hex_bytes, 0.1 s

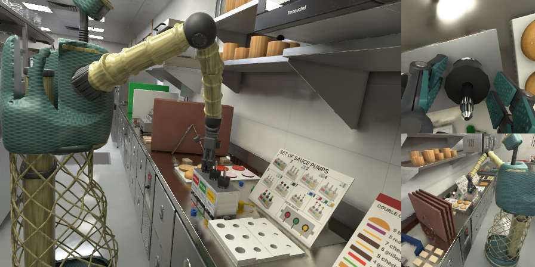R 78 395 1256, -1 100 1, 18 -1 98, 66. Base. Camera 544, 2 19 98, 99 -11 0

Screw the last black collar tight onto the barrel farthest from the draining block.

8008008008008017DA682800800800
